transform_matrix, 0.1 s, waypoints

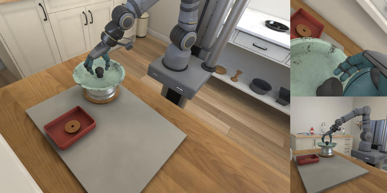R 467 -144 140, -1 0 -100, 93 -38 0, 46, tips 12 9 104, 19 68 105, 2 68 105. Base. Camera 786 278 555, -59 -35 -73, -61 78 12
matrix: 0.379 0.925 -0.005 0.467 0.925 -0.379 -0.002 -0.144 -0.004 -0.004 -1.000 0.140; gripper: 0.046; thumb: 0.012 0.009 0.104; index: 0.019 0.068 0.105; middle: 0.002 0.068 0.105
base: 0.000 0.000 0.000

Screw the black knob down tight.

matrix: 0.386 0.922 -0.002 0.466 0.922 -0.386 0.001 -0.143 0.000 -0.002 -1.000 0.147; gripper: 0.053; thumb: 0.012 0.005 0.104; index: 0.018 0.074 0.105; middle: 0.003 0.074 0.105
base: 0.001 0.000 0.000
